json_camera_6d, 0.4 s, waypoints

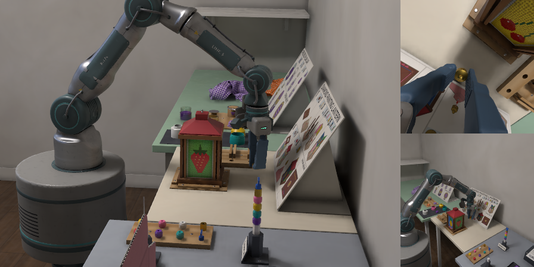R 161 86 1629, 0 95 30, -23 -29 93, 24. Base. Camera 637, 1 -95 -30
{"arm": {"position": [0.161, 0.086, 1.629], "rotation": [-0.973, 0.069, -0.220, -0.231, -0.294, 0.927], "gripper": 0.024}, "base": [0.000, 0.000, 0.000]}

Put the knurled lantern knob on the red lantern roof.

{"arm": {"position": [0.144, 0.004, 1.605], "rotation": [-0.625, 0.232, -0.745, -0.781, -0.190, 0.595], "gripper": 0.000}, "base": [0.000, 0.000, 0.000]}
